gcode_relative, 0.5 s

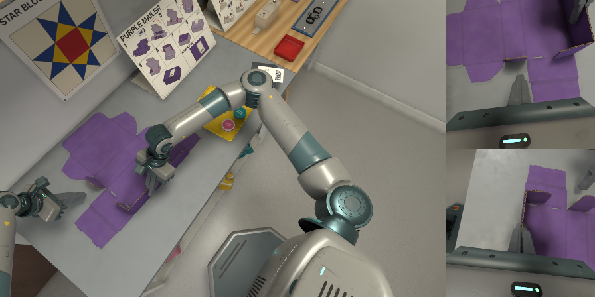R 582 24 41, 0 48 -88, 100 1 1, 3. L 758 188 48, 1 -42 -91, -100 -4 0, 0. Base. Camera 249 42 911, 24 -33 -91, -79 -62 1

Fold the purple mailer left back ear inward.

T1 G91 G1 X0.0 Y0.0 Z0.0 A0.0 B0.0 C0.0 S0.0
T2 G91 G1 X2.5 Y-66.4 Z10.5 A3.0 B0.4 C0.0 S0.0
